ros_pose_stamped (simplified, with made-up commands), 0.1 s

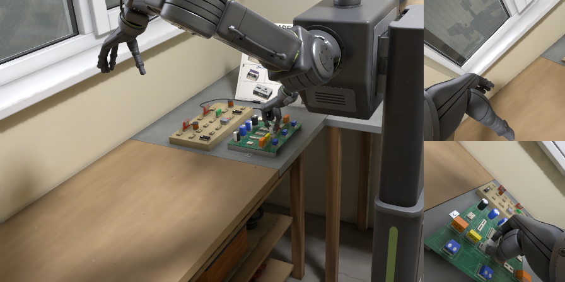R 364 -235 61, 0 0 -100, 100 -1 0, 2, tips 13 29 104, 13 48 105, 5 37 59, -9 36 47, -18 35 42. L 502 266 416, 0 0 -100, -100 0 0, 81, tips 13 10 103, 18 -89 104, 3 -90 105, -11 -90 102, -24 -88 86. Base. Camera -308 1170 796, 49 -75 -44, -86 -51 -9
right_pose: {position: {x: 0.3641, y: -0.2354, z: 0.0612}, orientation: {x: -0.710, y: -0.704, z: 0.001, w: 0.001}}
right_gripper: {position: 0.0017}
right_thumb: {thumb_x: 0.0127, thumb_y: 0.0285, thumb_z: 0.1042}
right_index: {index_x: 0.0133, index_y: 0.0484, index_z: 0.1054}
right_middle: {middle_x: 0.0048, middle_y: 0.0373, middle_z: 0.0594}
right_ring: {ring_x: -0.0086, ring_y: 0.0364, ring_z: 0.0468}
right_little: {little_x: -0.0182, little_y: 0.0351, little_z: 0.0424}
left_pose: {position: {x: 0.5024, y: 0.2663, z: 0.4161}, orientation: {x: 0.707, y: -0.707, z: 0.000, w: 0.001}}
left_gripper: {position: 0.0806}
left_thumb: {thumb_x: 0.0126, thumb_y: 0.0103, thumb_z: 0.1033}
left_index: {index_x: 0.0177, index_y: -0.0890, index_z: 0.1043}
left_middle: {middle_x: 0.0034, middle_y: -0.0895, middle_z: 0.1052}
left_ring: {ring_x: -0.0106, ring_y: -0.0901, ring_z: 0.1021}
left_little: {little_x: -0.0237, little_y: -0.0879, little_z: 0.0857}
base: {forward: 0.0000, left: 0.0000, turn_left: 0.000}

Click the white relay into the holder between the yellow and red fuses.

right_pose: {position: {x: 0.3641, y: -0.2350, z: 0.0597}, orientation: {x: -0.716, y: -0.698, z: 0.001, w: 0.001}}
right_gripper: {position: 0.0000}
right_thumb: {thumb_x: 0.0137, thumb_y: 0.0405, thumb_z: 0.0998}
right_index: {index_x: 0.0153, index_y: 0.0376, index_z: 0.1016}
right_middle: {middle_x: 0.0048, middle_y: 0.0363, middle_z: 0.0647}
right_ring: {ring_x: -0.0089, ring_y: 0.0358, ring_z: 0.0466}
right_little: {little_x: -0.0179, little_y: 0.0351, little_z: 0.0424}
left_pose: {position: {x: 0.5025, y: 0.2662, z: 0.4160}, orientation: {x: 0.707, y: -0.707, z: 0.000, w: 0.001}}
base: {forward: 0.0000, left: 0.0001, turn_left: 0.000}
